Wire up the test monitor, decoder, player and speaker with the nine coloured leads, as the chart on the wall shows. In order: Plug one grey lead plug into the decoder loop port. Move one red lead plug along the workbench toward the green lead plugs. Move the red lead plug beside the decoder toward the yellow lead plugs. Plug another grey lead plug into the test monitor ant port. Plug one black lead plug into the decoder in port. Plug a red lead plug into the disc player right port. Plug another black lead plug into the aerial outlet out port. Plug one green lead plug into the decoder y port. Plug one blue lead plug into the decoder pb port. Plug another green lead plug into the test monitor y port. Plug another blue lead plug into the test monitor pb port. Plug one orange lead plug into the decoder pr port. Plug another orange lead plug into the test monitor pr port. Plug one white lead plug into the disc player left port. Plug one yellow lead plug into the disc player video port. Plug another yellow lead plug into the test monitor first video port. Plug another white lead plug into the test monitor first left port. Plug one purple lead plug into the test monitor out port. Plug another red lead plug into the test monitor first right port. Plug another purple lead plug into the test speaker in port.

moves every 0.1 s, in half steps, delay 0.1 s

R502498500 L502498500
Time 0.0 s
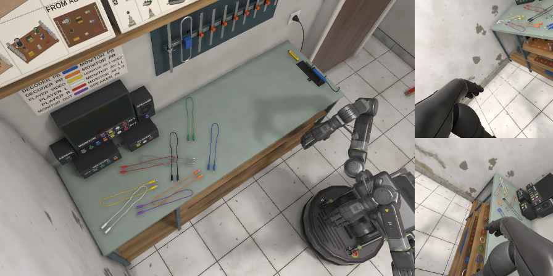C564 R657843417500600500408500460096t515488623i521606624m504606625r487607622l472604602e733835467 L664831327500600500592500540096t515512623i521394624m504394625r487393622l472396602e709808265

R504490500e492502507 L506490500
R508476501500500502500e483496517 L508476501500500502500e490494505
R510458501e480480526 L512456503e486482507
R510444501498500504500e478462528 L510442503498500502500e487472511
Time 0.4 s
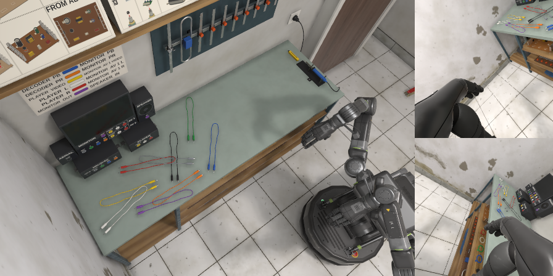C564 R658840417499600500408499460096t515488623i521606624m504606625r487607622l472604602e731835468 L665828327500600500592500540096t515512623i521394624m504394625r487393622l472396602e709807265

R508436501e478450526 L508434501498500502500e495464512
R504436500e478444522 L502438498e497464512
R500446498e483444517 L500448496e501464508
R500452496e487446515 L500454496e505464508
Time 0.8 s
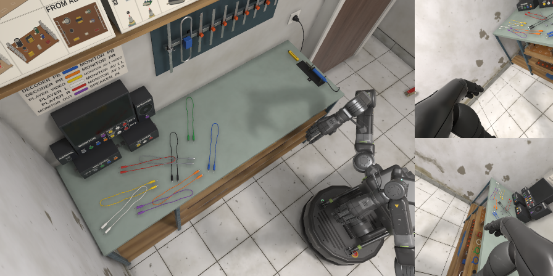C564 R659828418498600499408498460096t515488623i521606624m504606625r487607622l472604602e728826473 L666816328498600499592502540096t515512623i521394624m504394625r487393622l472396602e708800267

R500456496e489450513 L500456498e507464508
R500458498e489452513 L502458500e506466506
R500456498502500500500e487450513 L500458498e507466508
R498458498502500498500e485452511 L498462496502500498500e506468506
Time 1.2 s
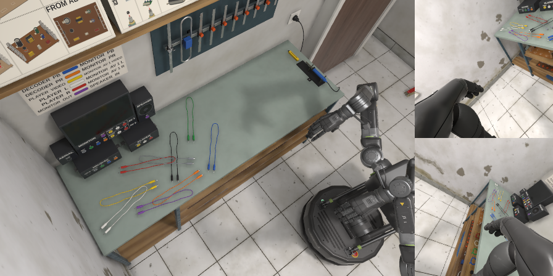C564 R658820418498600499408498460096t515488623i521606624m504606625r487607622l472604602e725816476 L665808328499600499592502540096t515512623i521394624m504394625r487393622l472396602e709793268

R496468496e485460511 L496472494e504472502
R496486494500500498500e487478509 L494488494e502486500
Re490496507
R500500498 L500502498
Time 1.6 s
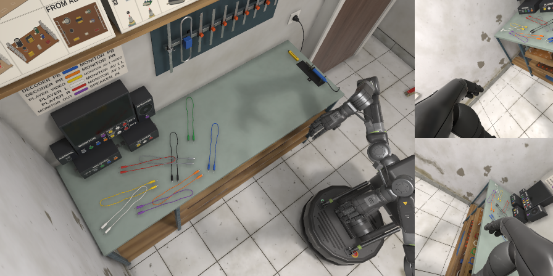C564 R657815417500600500408500460096t515488623i521606624m504606625r487607622l472604602e723808478 L664803327500600500592500540096t515512623i521394624m504394625r487393622l472396602e710788268

hold
L504496498500500500500
hold
B501500499
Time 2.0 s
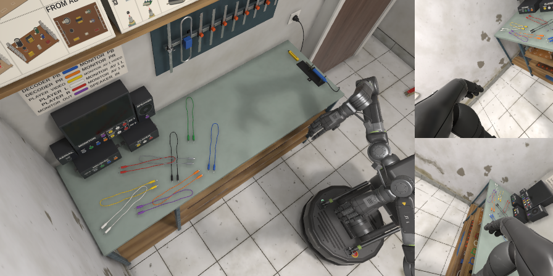C564 R657816417500600500408500460096t515488623i521606624m504606625r487607622l472604602e722808478 L664804327500600500592500540096t515512623i521394624m504394625r487393622l472396602e710788268

B504501497
B508503494
B513506490
B519508485
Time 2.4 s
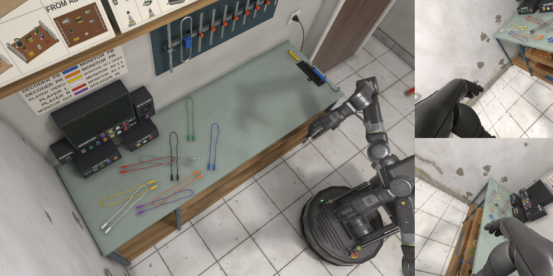C564 R656815418500600500408500461096t515488623i521606624m504606625r487607622l472604602e722808478 L662803327500600500592500538096t515512623i521394624m504394625r487393622l472396602e708788268

B525509481
B530511478
B534513475
B538514471
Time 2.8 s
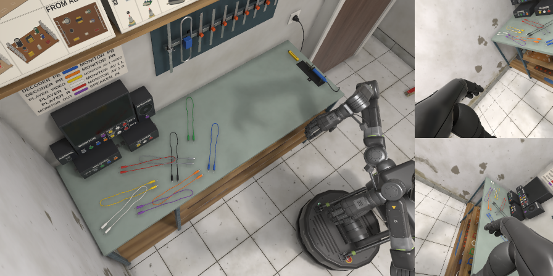C564 R652815416500600500406500467096t515488623i521606624m504606625r487607622l472604602e720808473 L652804325500600500594500533096t515512623i521394624m504394625r487393622l472396602e696788264

B543516467
B547517464
B552519460
B556520458
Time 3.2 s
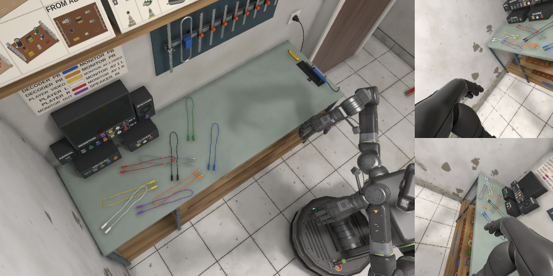C564 R644815414500600500403500476096t515488623i521606624m504606625r487607622l472604602e718808464 L636803323500600500597500524096t515512623i521394624m504394625r487393622l472396602e674788258

L498500498 B558521456
B562521453
B565522451
B567523450
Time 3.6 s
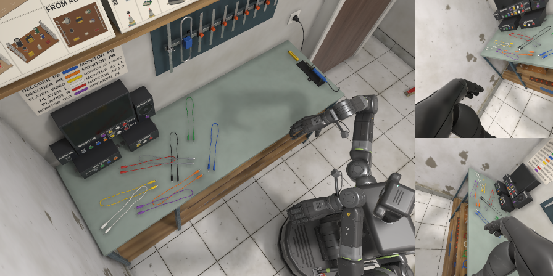C564 R632815412500600500401500489096t515488623i521606624m504606625r487607622l472604602e713808453 L612803324500600500599500511096t515512623i521394624m504394625r487393622l472396602e642788254

B568524449
B571525447
B572525446
B573525445
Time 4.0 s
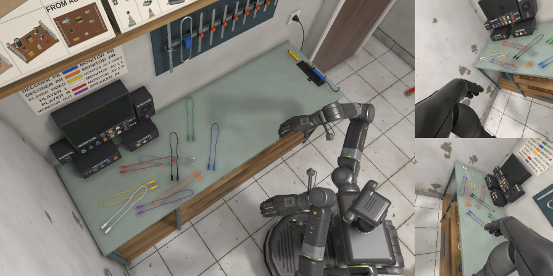C564 R619815412500600500400500504096t515488623i521606624m504606625r487607622l472604602e705808440 L586803328500600500600500495096t515512623i521394624m504394625r487393622l472396602e606788255

B573525445
B574525444
B573525445
B572525446
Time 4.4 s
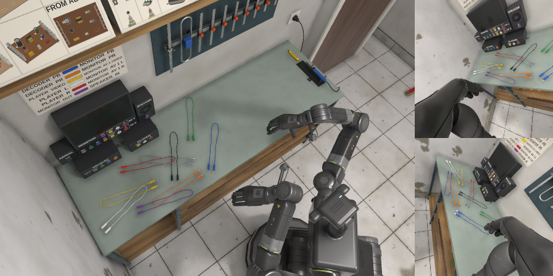C564 R605815414500600500402500520096t515488623i521606624m504606625r487607622l472604602e695808428 L559804337500600500598500479096t515512623i521394624m504394625r487393622l472396602e567788261

B572525446
B570524447
B567523449
B565522451
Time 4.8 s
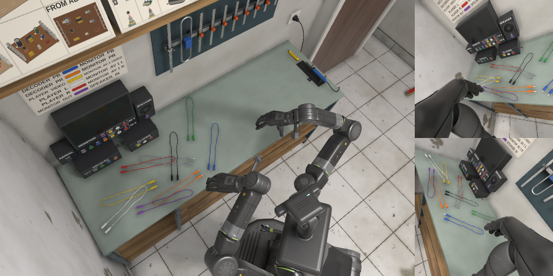C564 R592815419500600500406500535096t515488623i521606624m504606625r487607622l472604602e683808418 L534804349500600500593500464096t515512623i521394624m504394625r487393622l472396602e530788274

B563522453
B560521455
B556520457
B552519460
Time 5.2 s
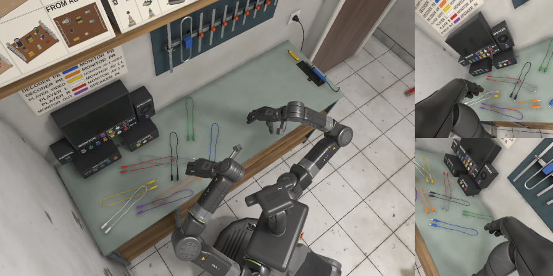C564 R582815424500600500412500548096t515488623i521606624m504606625r487607622l472604602e671808412 L515804363500600500588500452096t515512623i521394624m504394625r487393622l472396602e500788289

B549518463
B545516467
B540514470
B536513472
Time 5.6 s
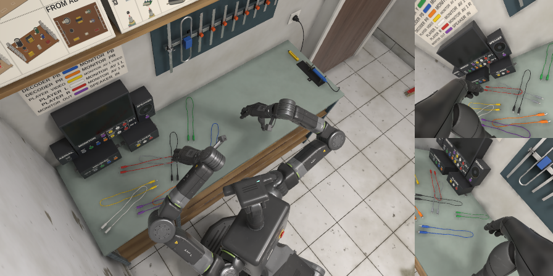C564 R574815430500600500418500557096t515488623i521606624m504606625r487607622l472604602e661808407 L501804376500600500582500443096t515512623i521394624m504394625r487393622l472396602e478788305

B531512476
B526510480
B521508484
B516506488
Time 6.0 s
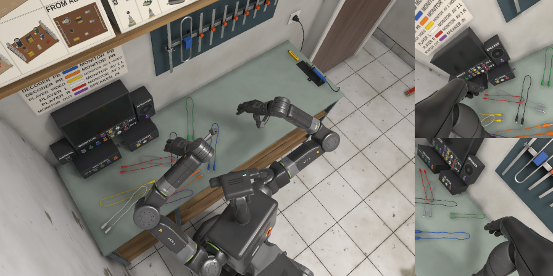C564 R570815433500600500422500562096t515488623i521606624m504606625r487607622l472604602e655808405 L493804385500600500578500438096t515512623i521394624m504394625r487393622l472396602e464788316

B511504492
B505502496
hold
hold
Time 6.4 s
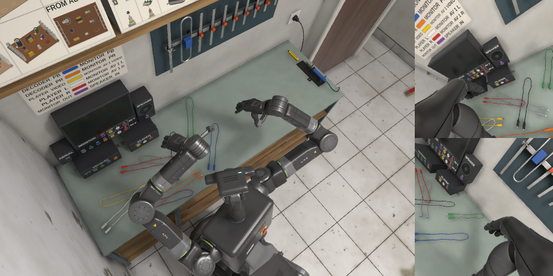C564 R568815435500600500423500564096t515488623i521606624m504606625r487607622l472604602e652808404 L491804388500600500577500436096t515512623i521394624m504394625r487393622l472396602e459788320

hold
Li499500500m500508500r500502501
Li497500500m500530494r500525500l501510505
Li495500500m501553474r501555484l504540505
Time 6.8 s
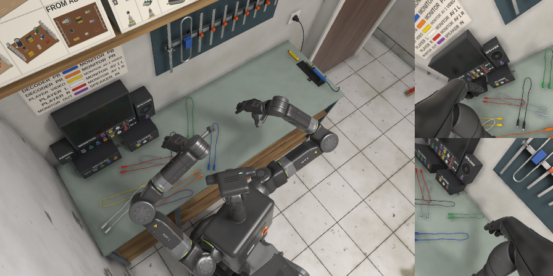C564 R569815434500600500423500564096t515488623i521606624m504606625r487607622l472604602e652808404 L491804387500600500577500436096t515512623i520394624m504399625r487395622l472396602e459788320

Li495500500m502551454r502559458l507562483
Lm502529458r502537446l506551456
Lr501512463l503523457
Lm500501492r501501485l500502474
